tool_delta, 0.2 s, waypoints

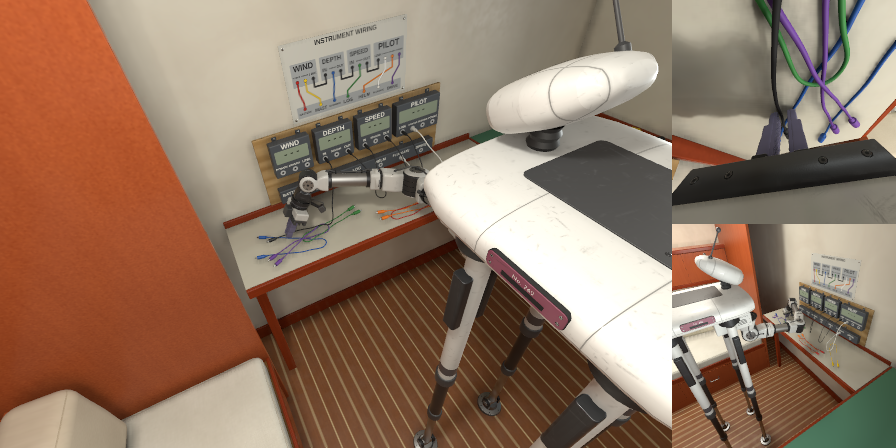R -270 888 919, -45 87 -19, 37 -1 -93, 11. Base. Camera 1705, -7 68 73, 99 11 0

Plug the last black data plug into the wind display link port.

R502498504501500500497 B500500500
